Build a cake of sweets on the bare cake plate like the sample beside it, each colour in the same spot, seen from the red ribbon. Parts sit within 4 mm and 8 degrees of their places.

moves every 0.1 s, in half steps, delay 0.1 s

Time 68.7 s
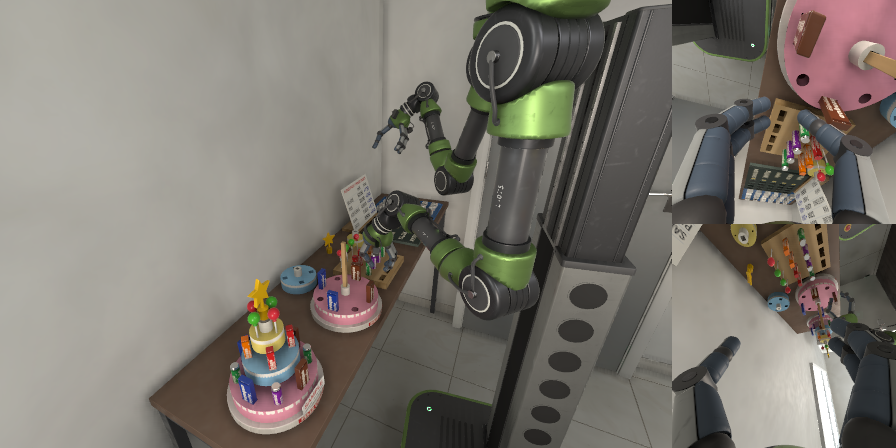C525 R546566554453579460565500424100t500441646i512558647m488558647e597587509 L530640468505598519402500522029t500524646i512477647m488478647e569594371

L516508637509456499500
L497510637509456499500
L486512634507458500500
L480516619507462500500
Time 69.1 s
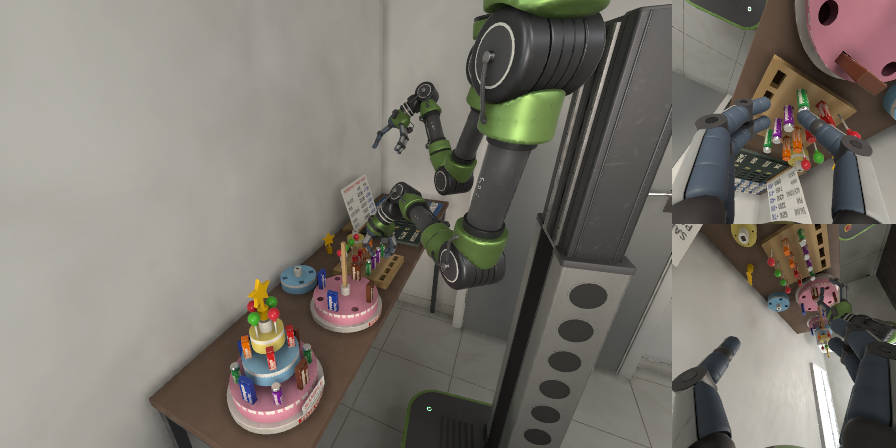C525 R546566555453579460565500424100t500441646i512558647m488558647e597587509 L530642490500597523400500498029t500524646i512477647m488478647e565591392

L481522597505468501500
L485526565505478501500
L494528536
L497522514
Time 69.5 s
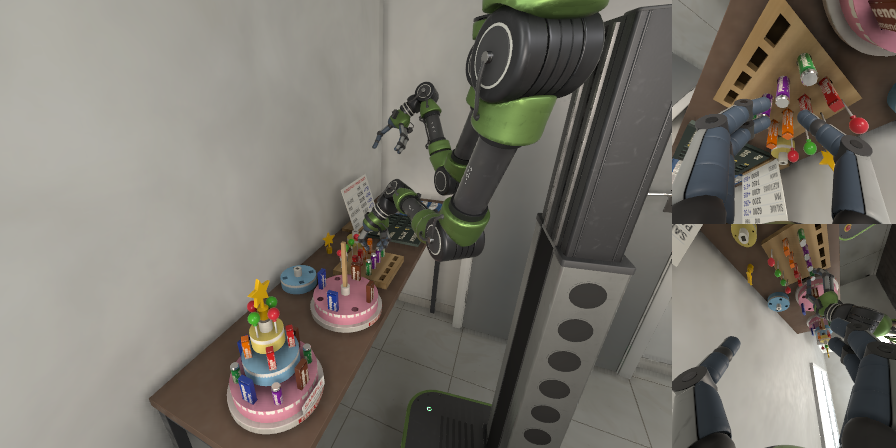C525 R546566555453579460565500424100t500441646i512558647m488558647e597587509 L528647503496597525401500483029t500524646i512477647m488478647e562587406

hold
L502504499
hold
hold
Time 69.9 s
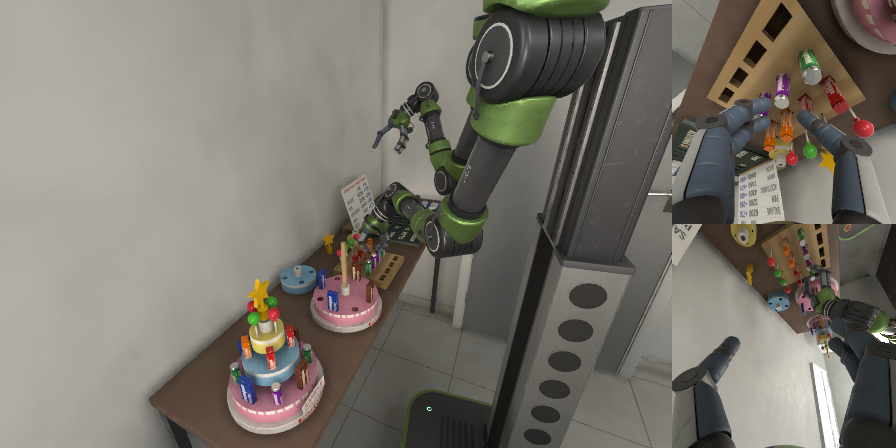C525 R546566555453579460565500424100t500441646i512558647m488558647e597587509 L528648504496597526401500483029t500524646i512477647m488478647e562587407

hold
L501512497
L501526497
L501538497
L501540497
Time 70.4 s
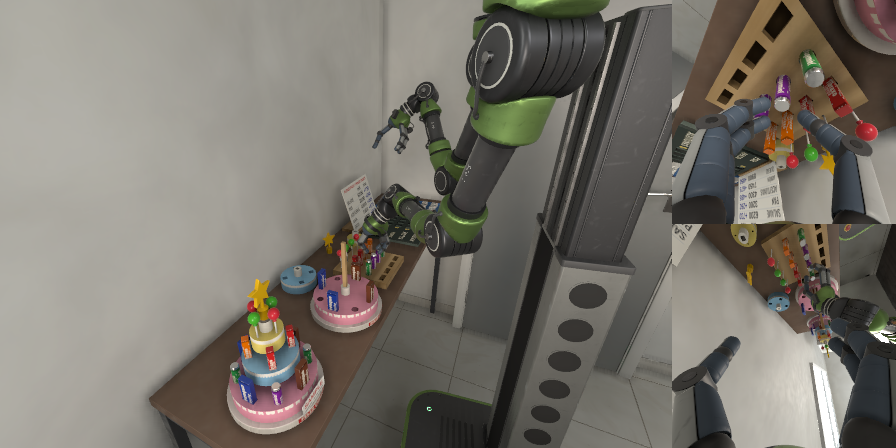C525 R546566555453579460565500424100t500441646i512558647m488558647e597587509 L528651503496597526401500483029t500524646i512477647m488478647e562586407

L501536497
L501528497
L501518497
hold
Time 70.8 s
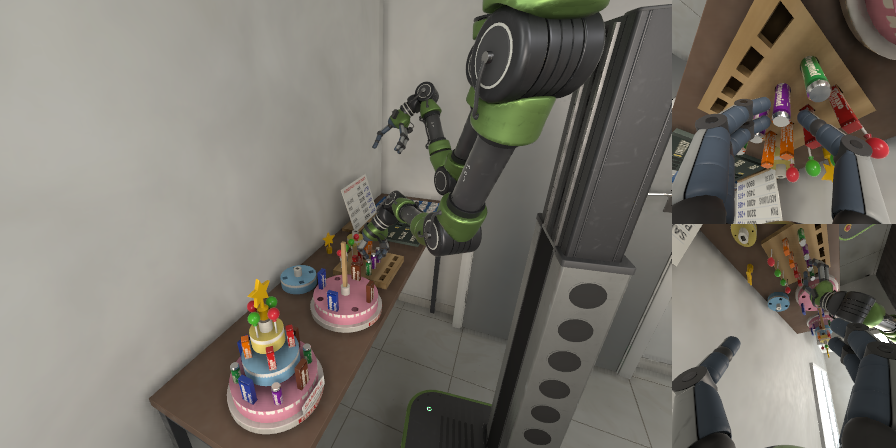C525 R546566555453579460565500424100t500441646i512558647m488558647e597587509 L527656504496597526401500483029t500524646i512477647m488478647e562586408

hold
L502500496
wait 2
Lt500495500i500507500m500506500
hold
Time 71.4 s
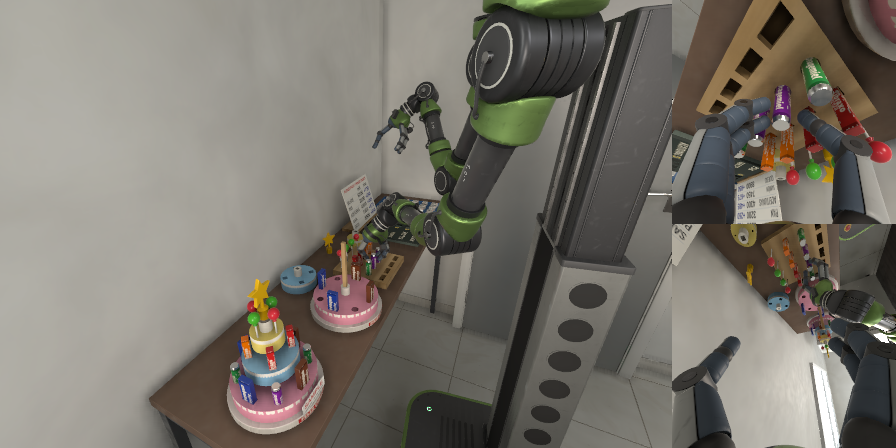C525 R546566555453579460565500424100t500441646i512558647m488558647e597587509 L528657503496597526401500483025t500522646i512480647m488480647e562586408

Lt500495500m500506500
Lt500495500i500507499m500506500
Lt500495500i500507499m500506500
Lt500495500m500506500
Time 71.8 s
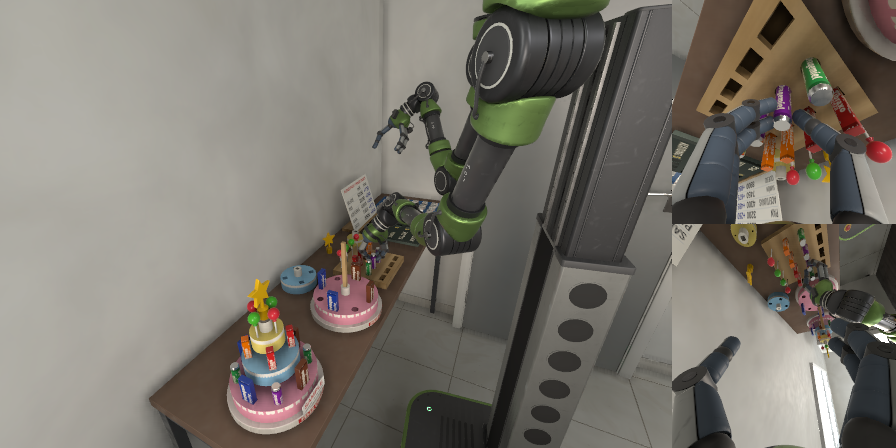C525 R546566555453579460565500424100t500441646i512558647m488558647e597587509 L528657503496597526401500483014t500517646i512486647m488486647e562586408

Lt500499500i500501500m500507500
Lt500496498i500503499m500503498
Lt500492497i500506498m500505497
hold
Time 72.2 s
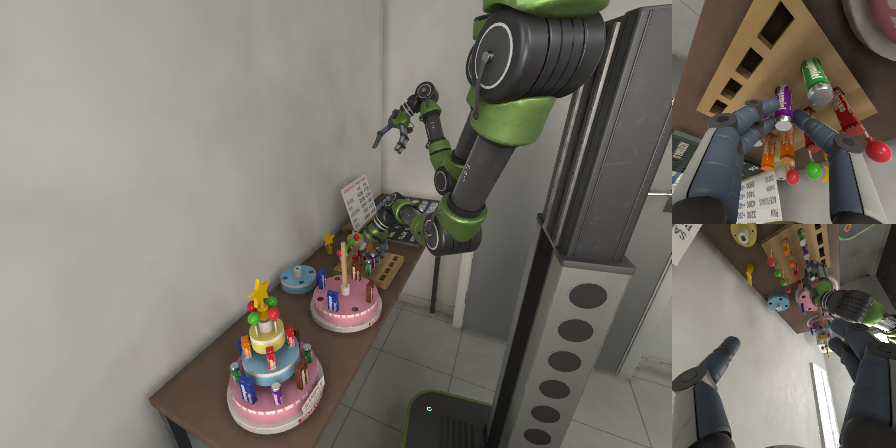C525 R546566555453579460565500424100t500441646i512558647m488558647e597587509 L528657503496597526401500483012t500516646i512487647m488487647e562586408

L501488497
L501472497i500506498m500506498
L501454497
L501440497500498500500
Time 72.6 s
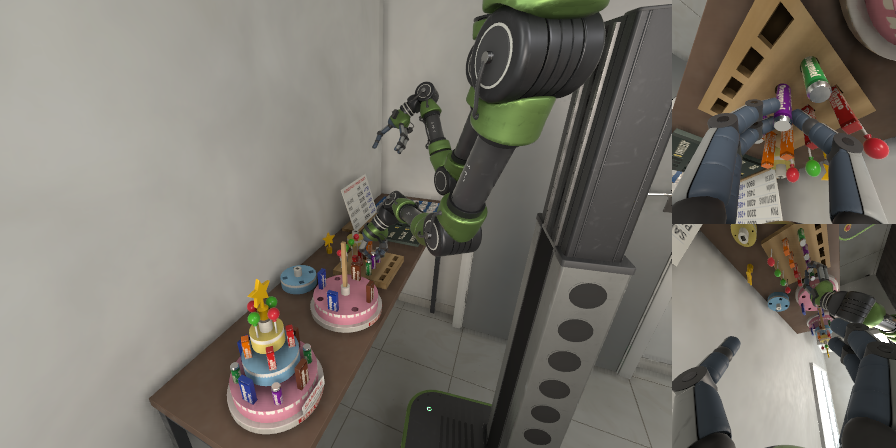C525 R546566555453579460565500424100t500441646i512558647m488558647e597587509 L528653503496597526401500483011t500515646i512488647m488487647e562586408

L494424494500496500500
L486406488500490500500
L470400473500482500500t500492497i500506497m500507497
L453404456500472500500
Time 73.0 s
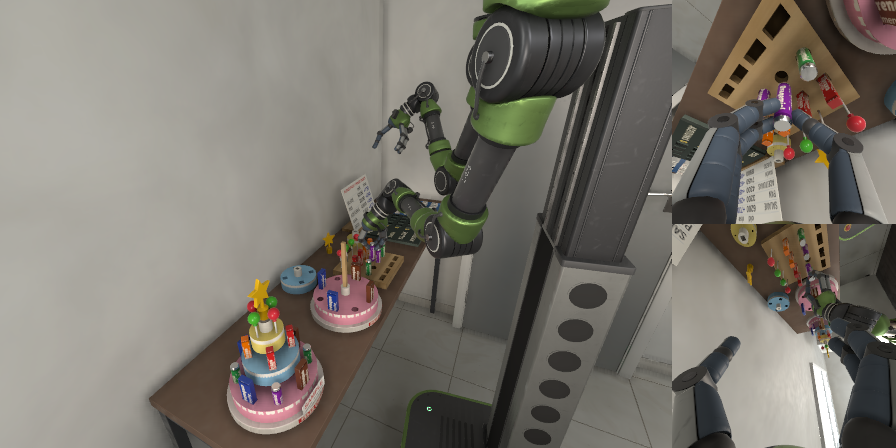C525 R546566555453579460565500424100t500441646i512558647m488558647e597587509 L526641502494597526402500479011t500515645i512488647m488487647e562587406

L435424441500462500500t500491496i500507497m500508497
L424448431500456500500t500490496m500508497
L418470428500452500500
L415486427498450501500m500509497
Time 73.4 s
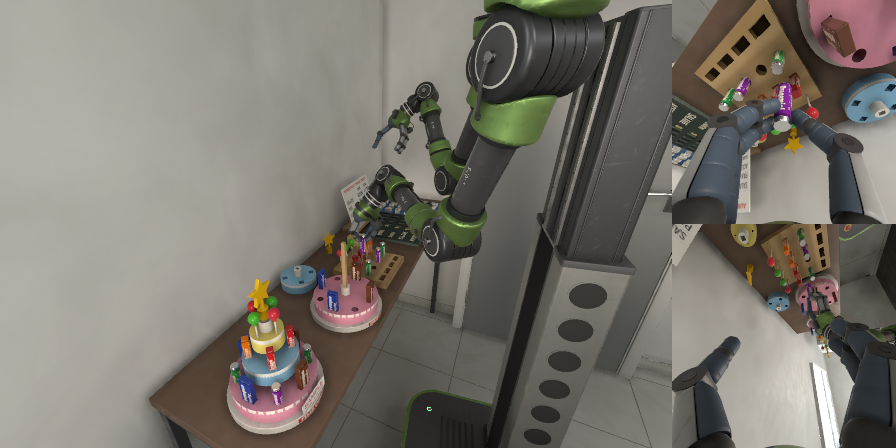C525 R546566554453579460565500424100t500441646i512558647m488558647e597587509 L515631493489596524409500458010t500515645i512488646m488487647e560588404

L414500426498450501500
L414510426498450501500
L420524429500454500500
L430540437500458500500
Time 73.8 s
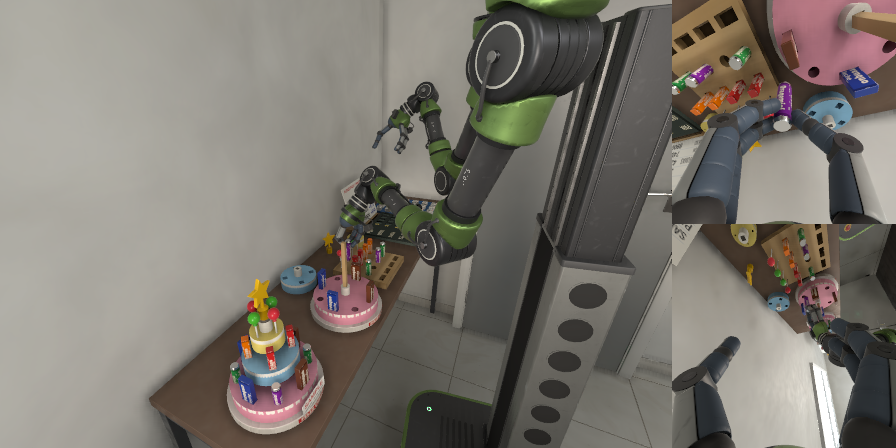C525 R546566555453579460565500424100t500441646i512558647m488558647e597587509 L501632482484597520423500436010t500515645i512488646m488487647e556588402

L448550452500468500500
L468552470
L485542483498490501500
L495526491
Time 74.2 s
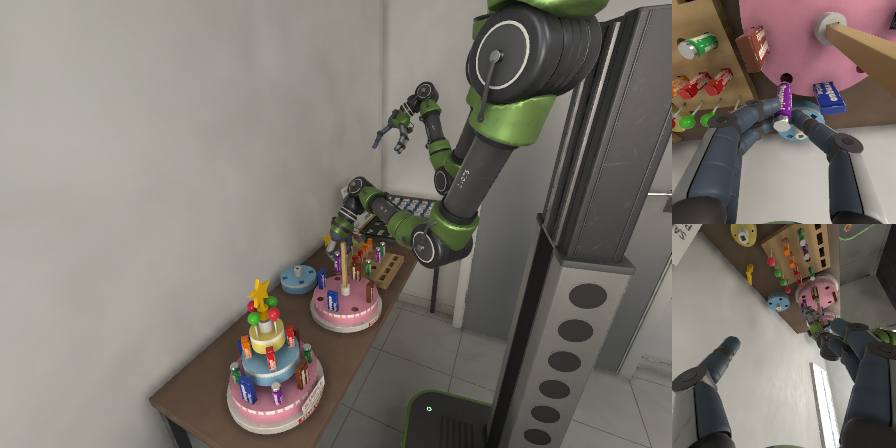C525 R546566554453579460565500424100t500441646i512558647m488558647e597587509 L494640476481597517433500426010t500515645i512488646m488487647e554588401

hold
hold
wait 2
L502502499501500497500
L503506501500500493500
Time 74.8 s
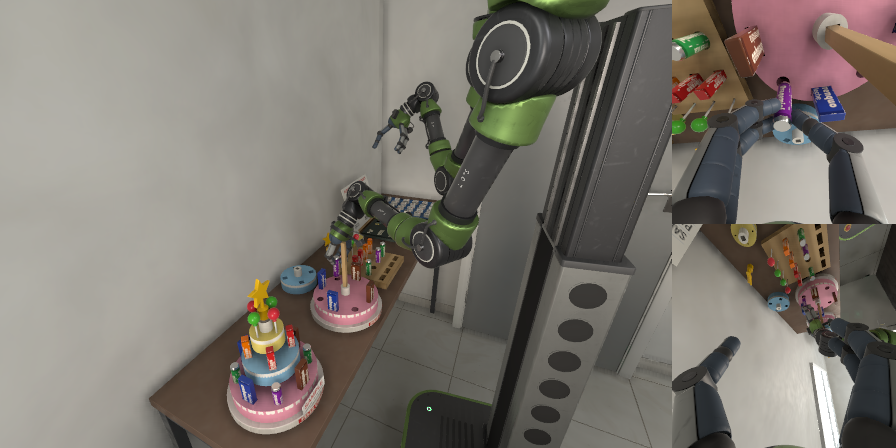C525 R546566555453579460565500424100t500441646i512558647m488558647e597587509 L494642475481597517433499425010t500515645i512488646m488487647e554588401

L503512501
L502514499500502493500
L502518499
L501522497
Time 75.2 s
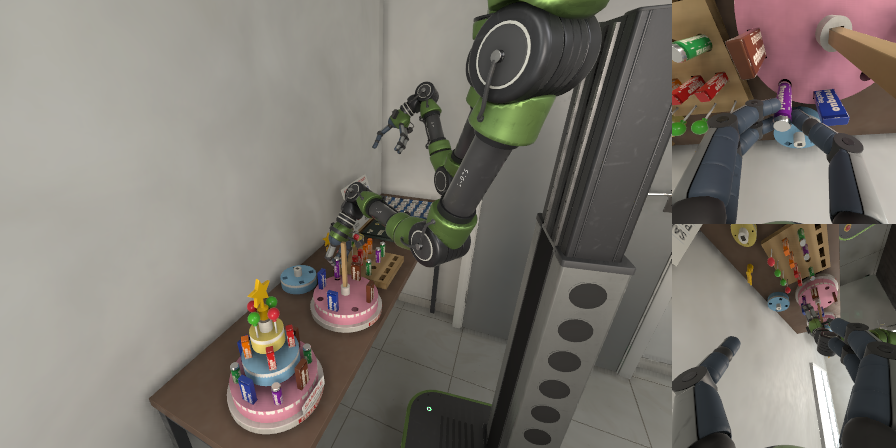C525 R546566555453579460565500424100t500441646i512558647m488558647e597587509 L494644476484597517433502426010t500515645i512488646m488487647e553587402

L501526497500500500500
L501532497
L501534497
L501532497
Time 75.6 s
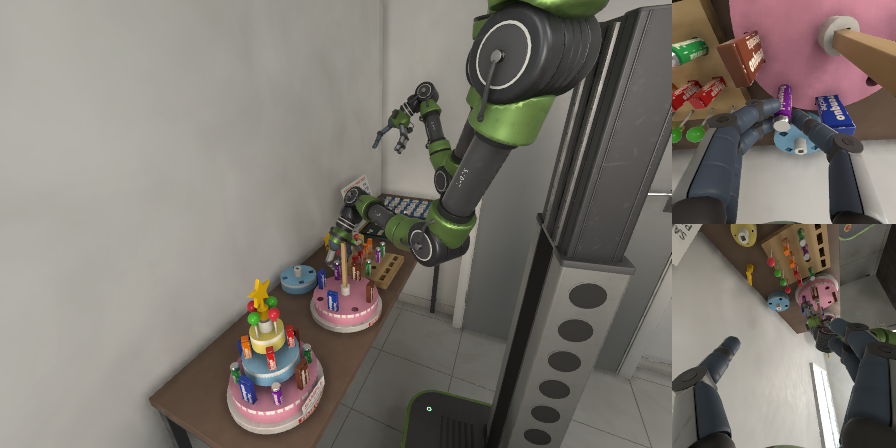C525 R546566554453579460565500424100t500441646i512558647m488558647e597587509 L494648476485597517433502426010t500515645i512488646m488487647e553587402

L501522497
hold
L501504497
hold
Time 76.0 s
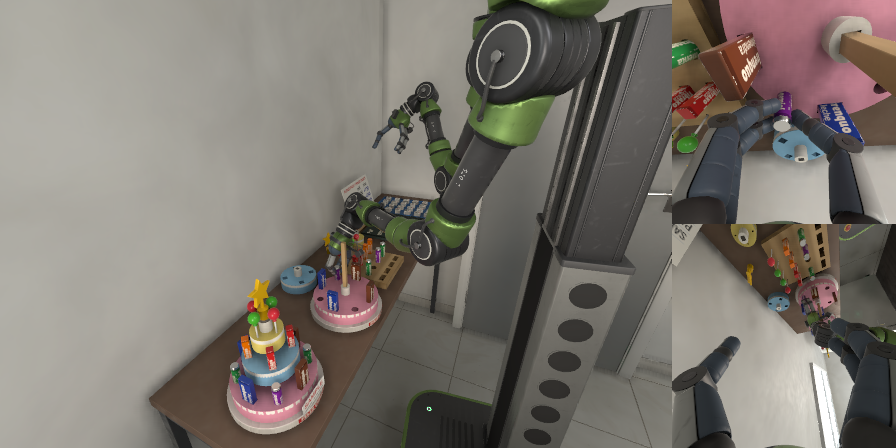C525 R546566555453579460565500424100t500441646i512558647m488558647e597587509 L494652476485597517433502426010t500515645i512488646m488487647e553587403

hold
hold
L502498499t500493497i500506498m500507497
L502496499t500498499i500502499m500502499
Lt500501500i500499500m500499500
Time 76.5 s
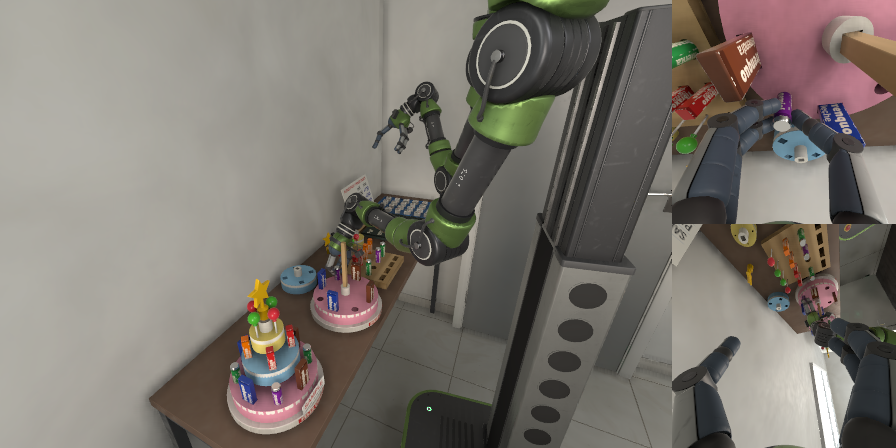C525 R546566555453579460565500424100t500441646i512558647m488558647e597587509 L494652476485597517433502426011t500516645i512488646m488487647e553587403

L501492497t500502500i500498500m500498500
L501480497t500503500i500497500m500497500
L501464497t500504500i500496500m500496500
L504452502500502500500t500507500i500491500m500491500
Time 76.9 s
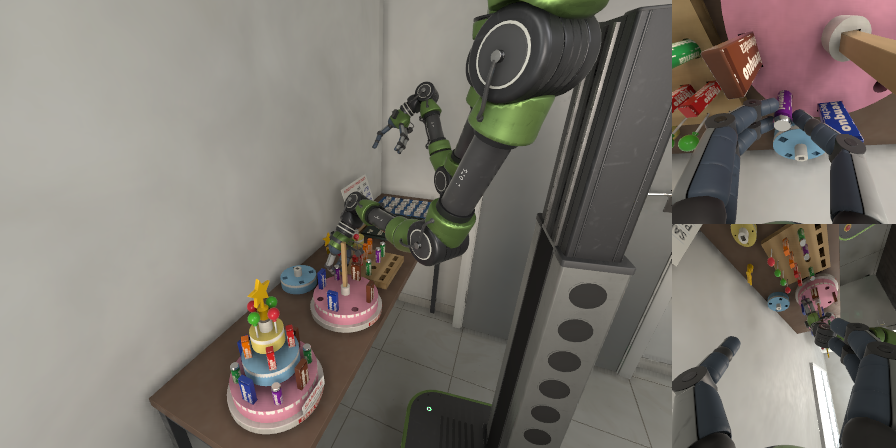C525 R546566555453579460565500424100t500441646i512558647m488558647e597587509 L494650476485597517433502426017t500519645i512485646m488484647e553587402

L510450513499506498500t500505500m500493500
L520458537496514498500i500495500
L533470564493524497500i500498500
L551484582491534496500
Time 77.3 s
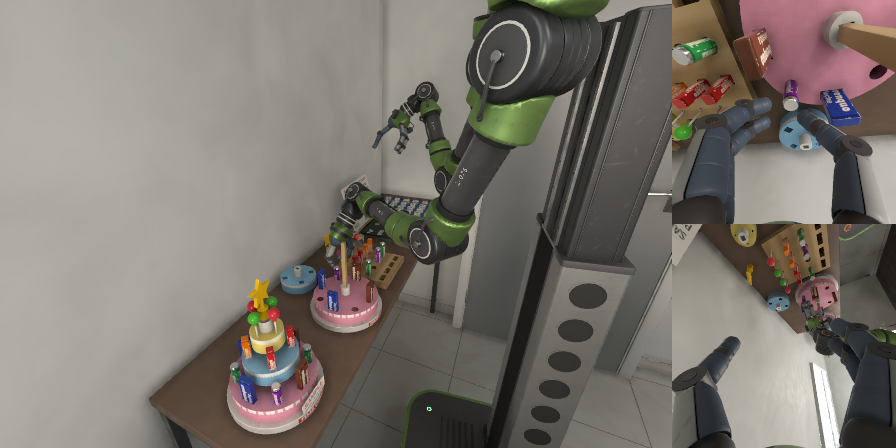C525 R546566554453579460565500424100t500441646i512558647m488558647e597587509 L496643480487598516429502430029t500523645i512478647m488477647e553586405

L567492586488542495500
L591498567487546494500
L607502543487546494500
L609508519490542494500
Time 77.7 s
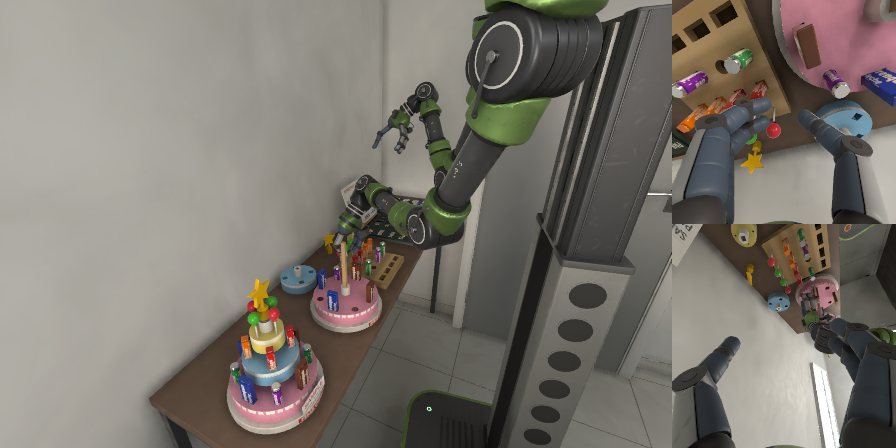C525 R546566555453579460565500424100t500441646i512558647m488558647e597587509 L508642492493599511415500448029t500523645i512478647m488477647e555583413

L597516503492534495500
L570526496495524496500
L542530496
L520526498
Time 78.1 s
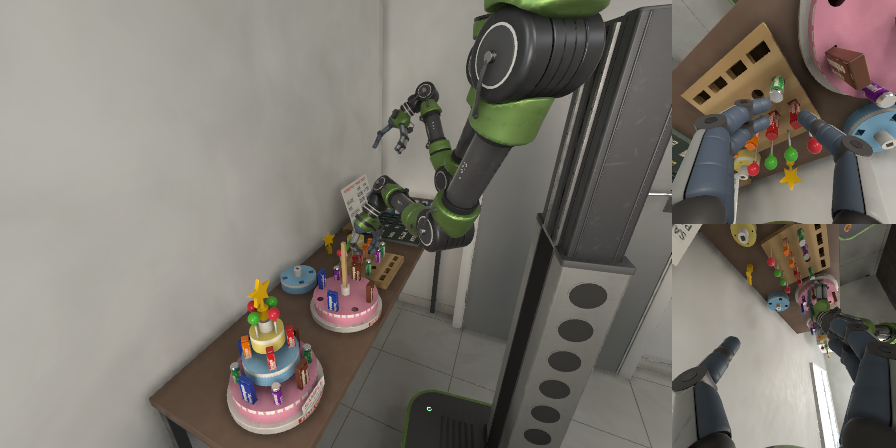C525 R546566554453579460565500424100t500441646i512558647m488558647e597587509 L521646493496600509408500462029t500523645i512478647m488477647e559585411

hold
L503504498
hold
hold
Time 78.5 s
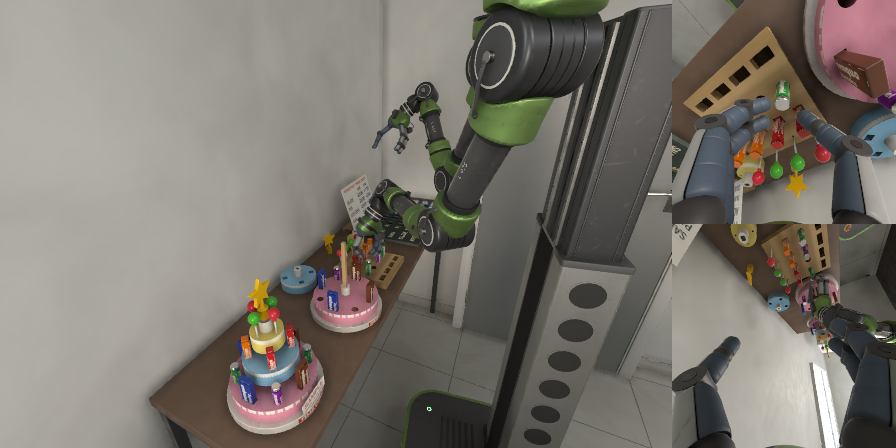C525 R546566555453579460565500424100t500441646i512558647m488558647e597587509 L522648493497600508407500463029t500523645i512478647m488477647e560585411

hold
L501512497
L499528498
L499538498
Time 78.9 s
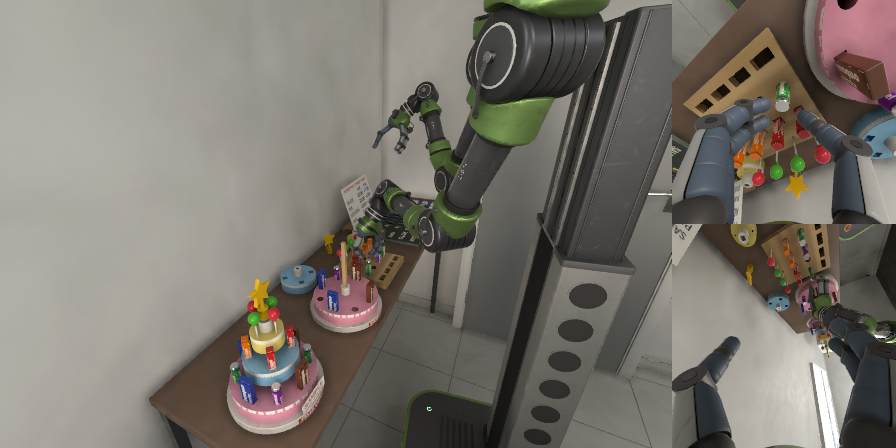C525 R546566554453579460565500424100t500441646i512558647m488558647e597587509 L522649493497600508407500463029t500523645i512478647m488477647e559585411

L501540497
L501536497
L502530496500502500500
hold
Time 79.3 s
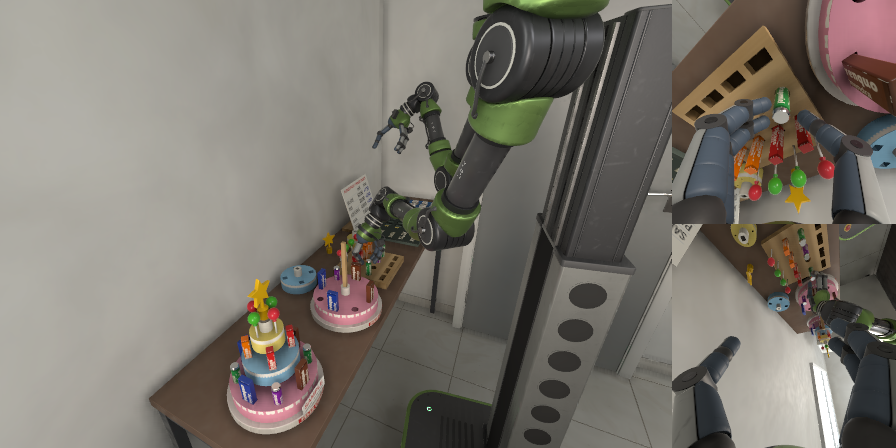C525 R546566555453579460565500424100t500441646i512558647m488558647e597587509 L522655493497600508407500463029t500523645i512478647m488477647e559584412

hold
L502502499500500500500
hold
hold
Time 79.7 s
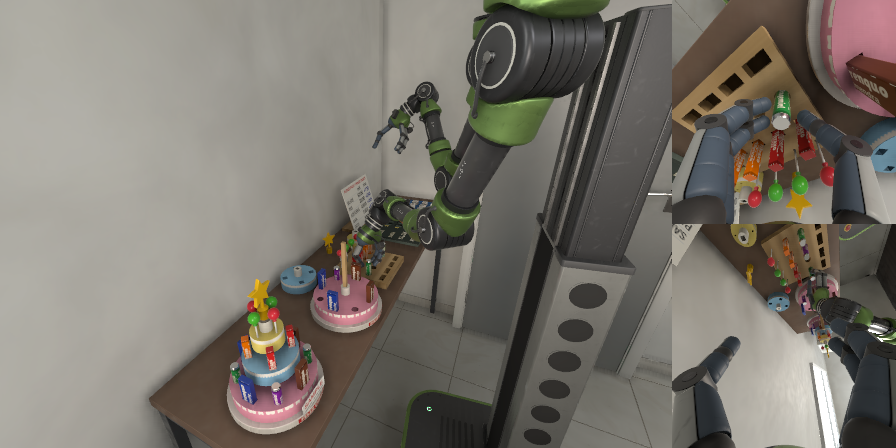C525 R546566555453579460565500424100t500441646i512558647m488558647e597587509 L522657493497600508407500463029t500523645i512478647m488477647e559584412

hold
Lt500496500i500504500m500505499
L501498497i500505500m500506499
Lt500496500i500505500m500506500
Lt500496500i500505500m500505500
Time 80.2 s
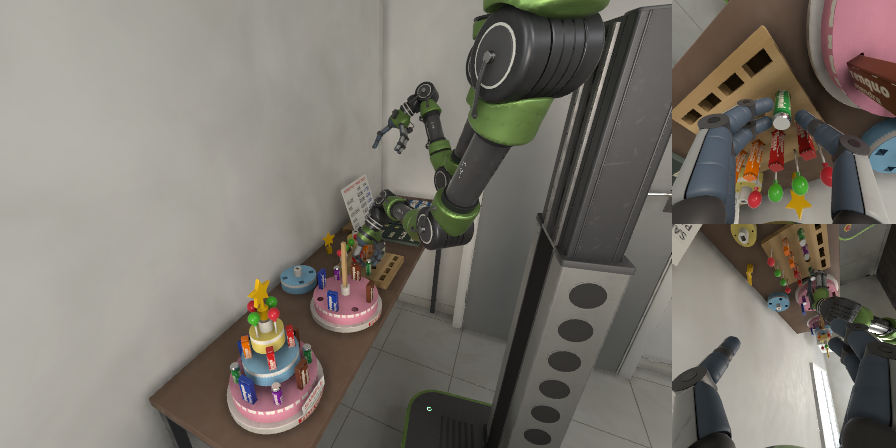C525 R546566555453579460565500424100t500441646i512558647m488558647e597587509 L522657493497600508407500463021t500520645i512482647m488482646e559584412

Lt500496500i500505500m500504500
Lt500496500i500505500m500505500
Lt500496500i500505500m500505500
Lt500501500i500505500m500505500
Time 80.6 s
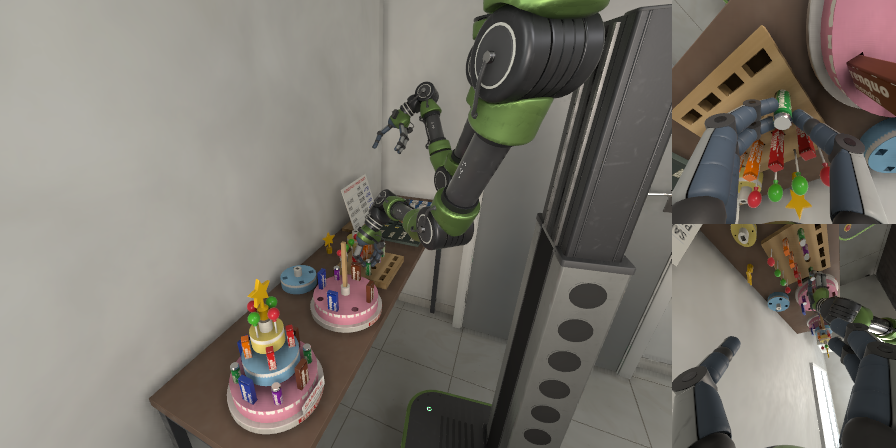C525 R546566555453579460565500424100t500441646i512558647m488558647e597587509 L522657493497600508407500463012t500516646i512487647m488487647e559584412

Lt500498499i500502499m500501499
Lt500494498i500504498m500503498
Lt500489496i500505497m500505497
Li500506497
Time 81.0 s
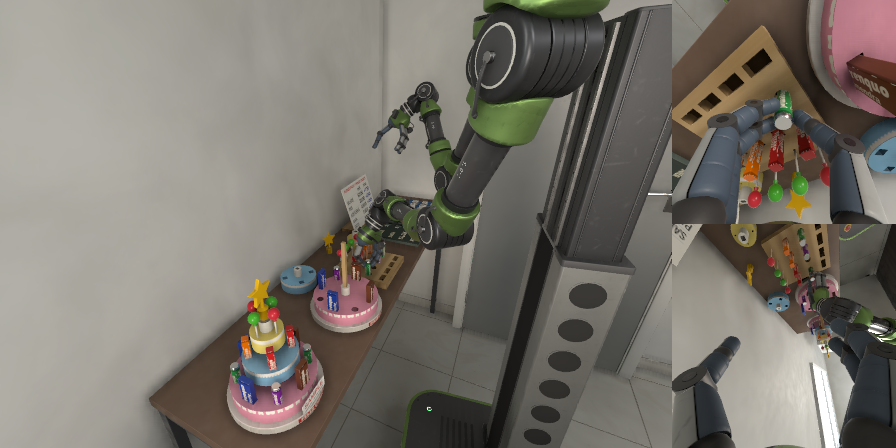C525 R546566555453579460565500424100t500441646i512558647m488558647e597587509 L522657493497600508407500463010t500515645i512487646m488488646e559584412

L501496497i500507497m500506498
L501480497i500508497
L501462497
L501442497
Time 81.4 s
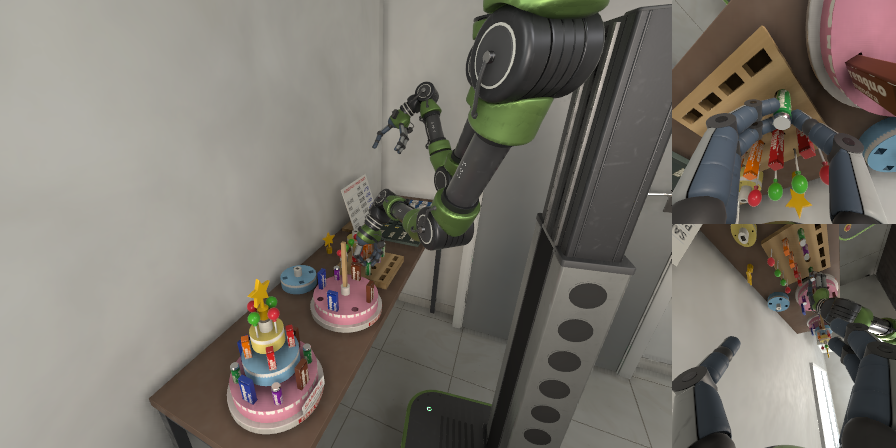C525 R546566555453579460565500424100t500441646i512558647m488558647e597587509 L522655493497600508407500463010t500515645i512487646m488488646e559584412

L501426497
L493402497
L484382496
L462374490
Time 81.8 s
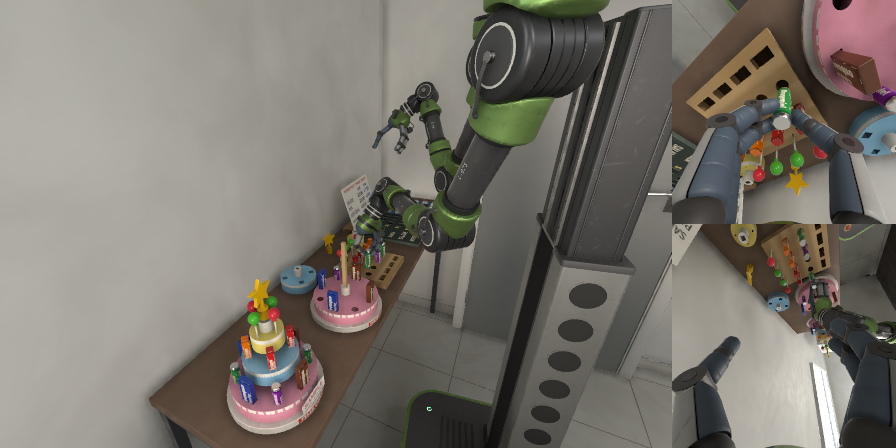C525 R546566555453579460565500424100t500441646i512558647m488558647e597587509 L520639493497600508407500463010t500515645i512487646m488488646e559585411

L438378486500502500500
L407404481
L381432475500504500500
L366462463500504500500
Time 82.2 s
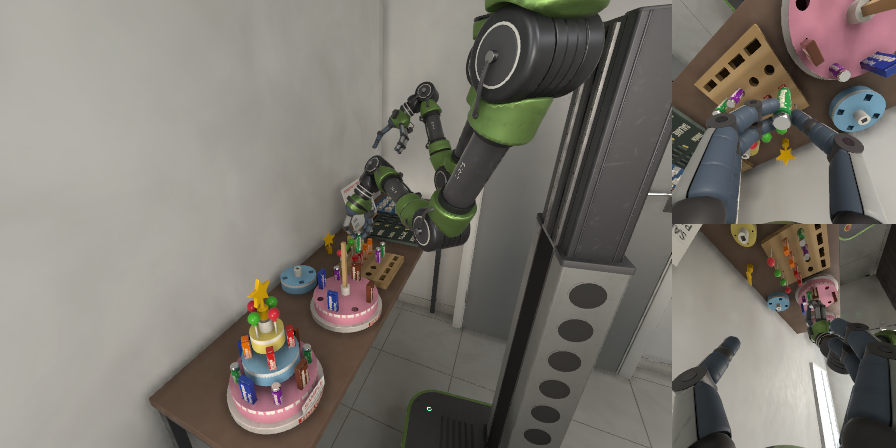C525 R546566555453579460565500424100t500441646i512558647m488558647e597587509 L509625491497600508407500464010t500515645i512487646m488488646e555584412

L362480447500504500500
L374492421500504500500
L394498396501504502500
L423500374501506502500
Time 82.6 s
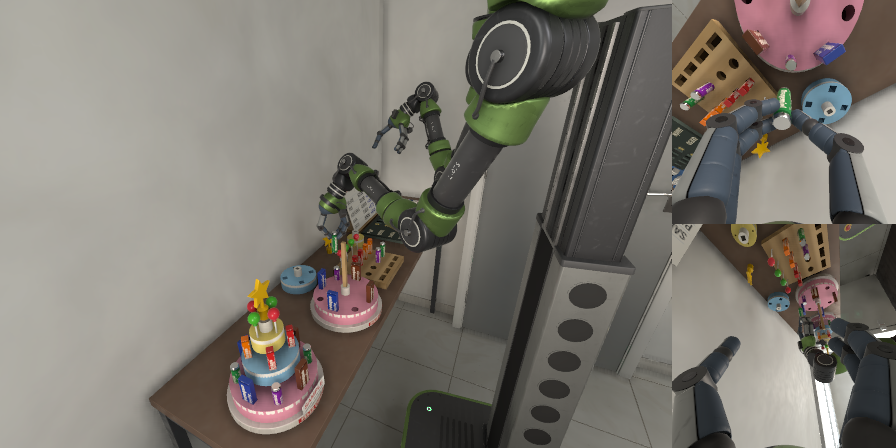C525 R546566555453579460565500424100t500441646i512558647m488558647e597587509 L488623481498600508406501466010t500515645i512487646m488488646e548584408

L447504359
L466520357
L478540364498504501500
L486568390
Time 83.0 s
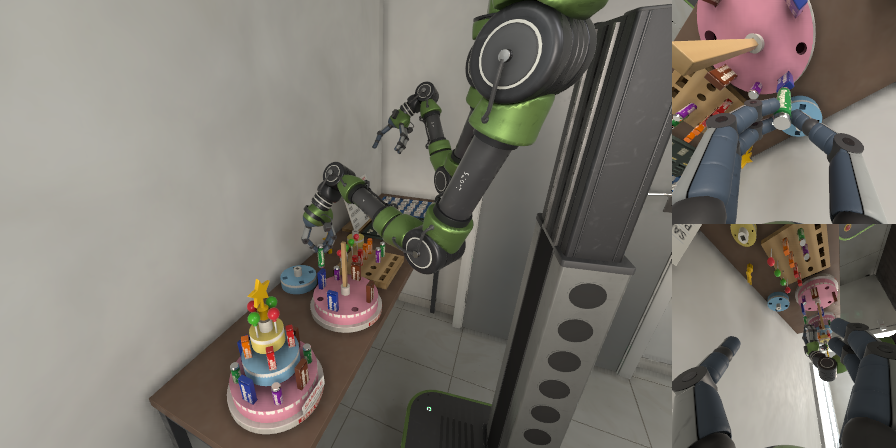C525 R546566554453579460565500424100t500441646i512558647m488558647e597587509 L481625460498600509405501468010t500515645i512487646m488488646e551589394

L490588420
L495588452
L499572475
L502546487
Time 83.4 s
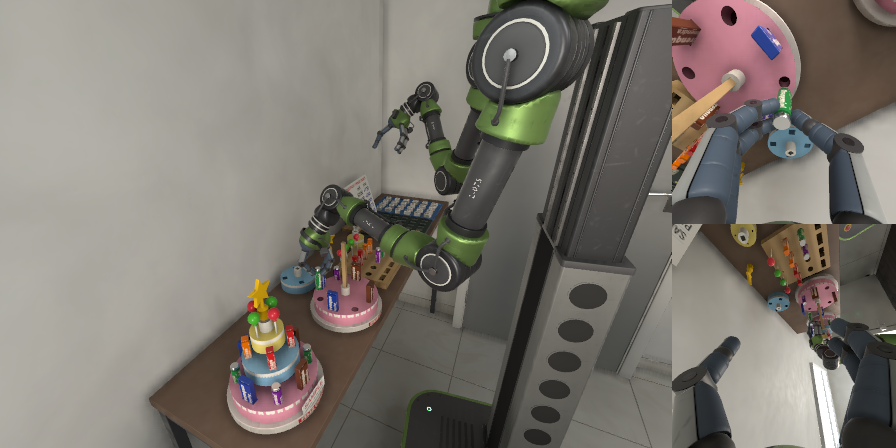C525 R546566555453579460565500424100t500441646i512558647m488558647e597587509 L480638450498600508405501469010t500515645i512487646m488488646e555592387

hold
hold
hold
hold
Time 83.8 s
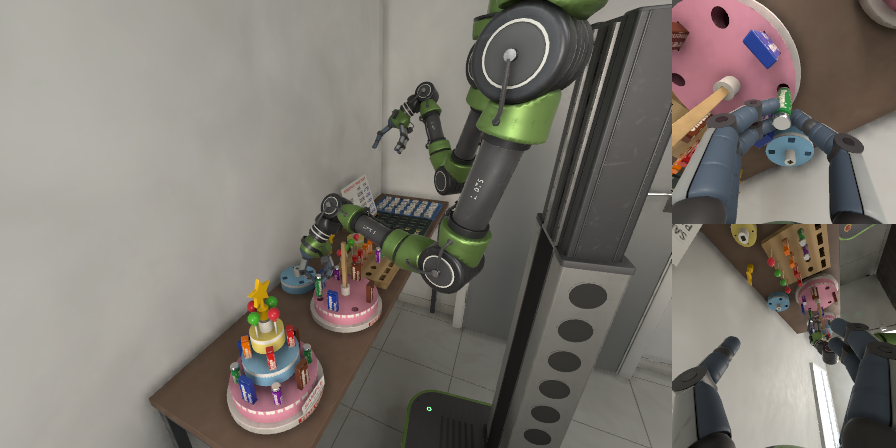C525 R546566555453579460565500424100t500441646i512558647m488558647e597587509 L480641449498600508405500469010t500515645i512487646m488488646e555592386

L499502498501500497500
L499506498500500496500
L500512500
L502516499500500496500
L502520499
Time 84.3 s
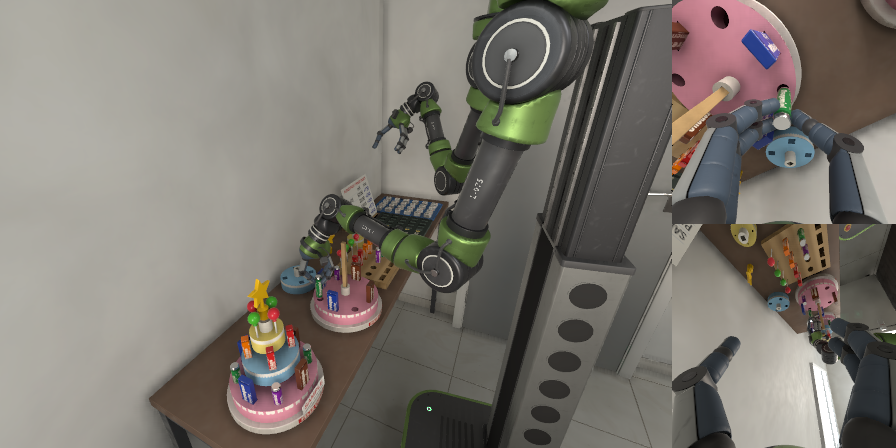C525 R546566555453579460565500424100t500441646i512558647m488558647e597587509 L479643449500600508405502469010t500515645i512487646m488488646e555592387

L501522497
L501526497
L501532497
L501534497
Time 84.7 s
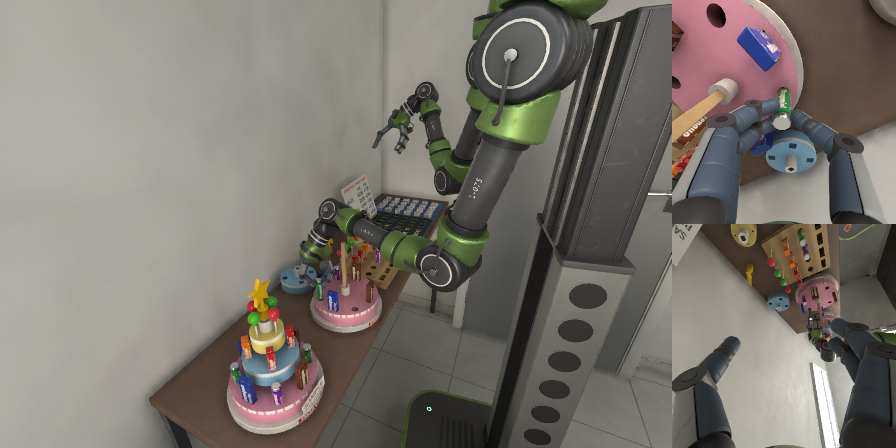C525 R546566555453579460565500424100t500441646i512558647m488558647e597587509 L480647449501600508405503469010t500515645i512487646m488488646e554591387

L502532499
L502522499
L503512498
hold
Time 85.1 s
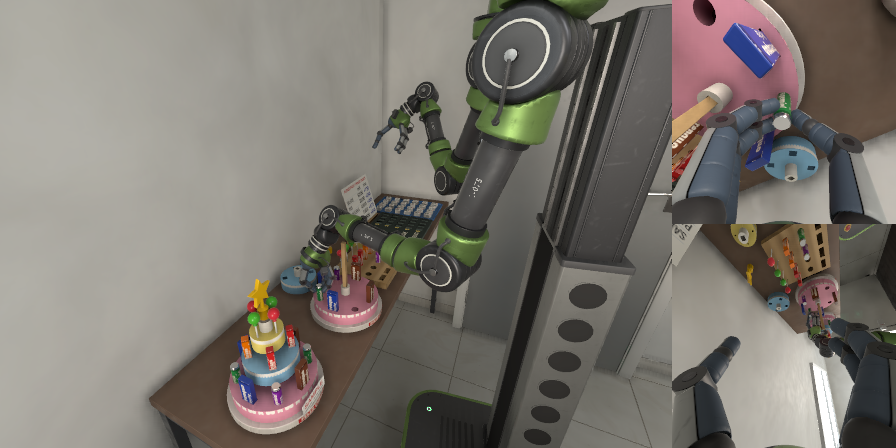C525 R546566555453579460565500424100t500441646i512558647m488558647e597587509 L480651450501600508405503469010t500515645i512487646m488488646e554591387

hold
L501500497
hold
Lt500494498i500506498m500505498
L501496497t500498499i500502499m500502499
Lt500501500i500499500m500499500
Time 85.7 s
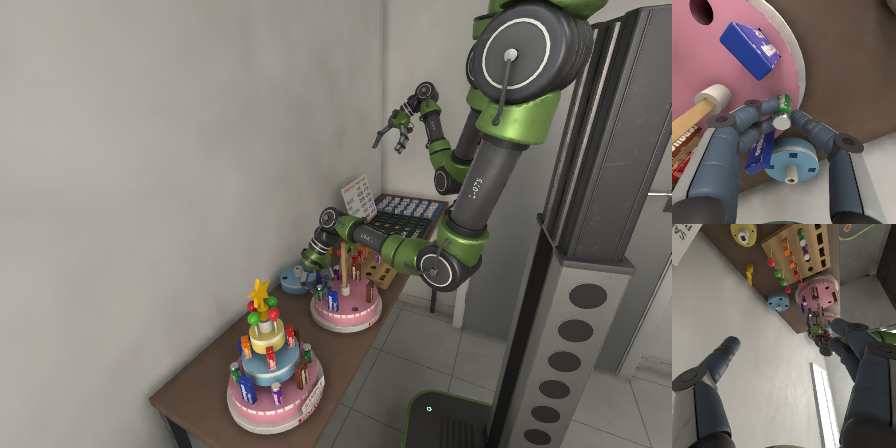C525 R546566555453579460565500424100t500441646i512558647m488558647e597587509 L480652450501600508405503469011t500515645i512487646m488487646e554591387

Lt500502500i500498500m500498500
L501494497t500503500i500497500m500496500
L501478497t500504500i500496500m500495500
L501460497t500507500i500492500m500492500
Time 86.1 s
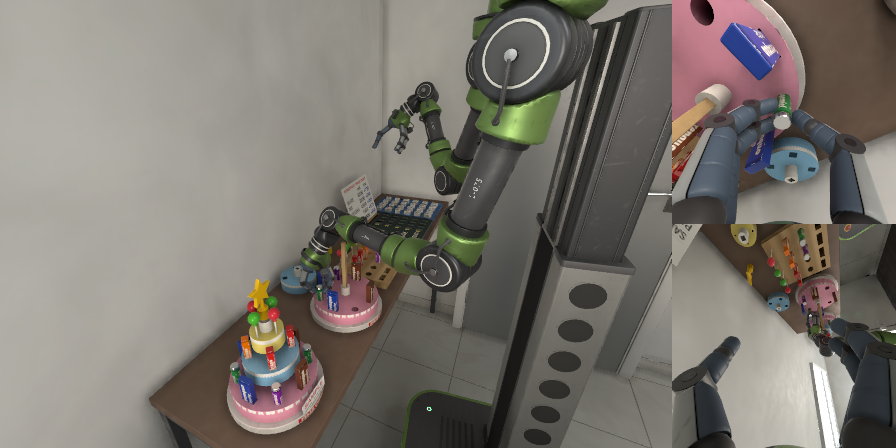C525 R546566555453579460565500424100t500441646i512558647m488558647e597587509 L480651449501600508405503469017t500518645i512484646m488484646e554591387

L501436497t500505500i500494500
L501418497
L502392499
L504372500
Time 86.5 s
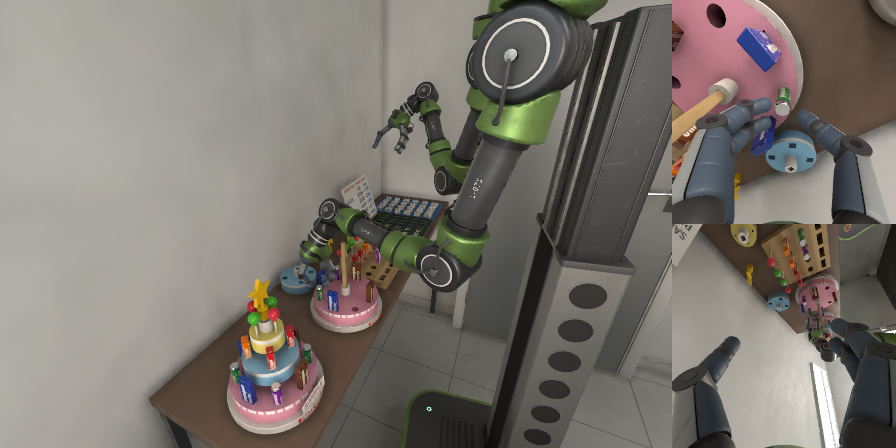C525 R546566555453579460565500424100t500441646i512558647m488558647e597587509 L479642449501600508405503469028t500523645i512478647m488478646e554591387

L508358505
L512356509503502501500
L522372522
L532396534505502501500
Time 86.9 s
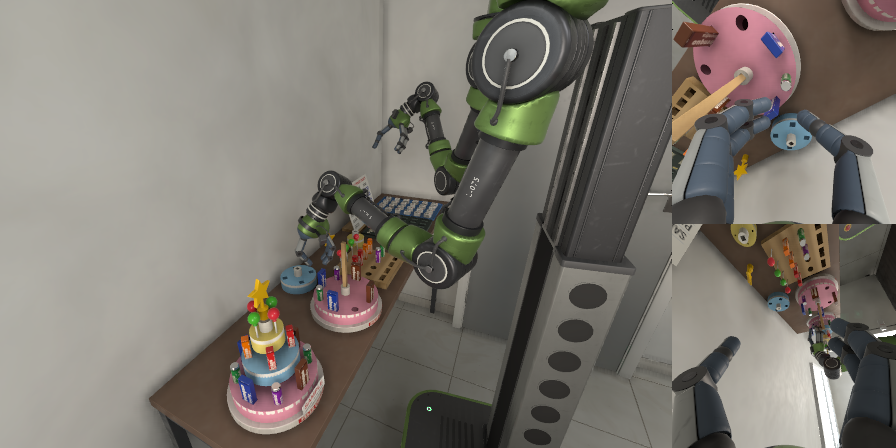C525 R546566555453579460565500424100t500441646i512558647m488558647e597587509 L481618451500600509405503470028t500523645i512478647m488478646e552590390

L547432551505502501500
L559462567508504502500
L573484584511506503500
L584494599514506503500
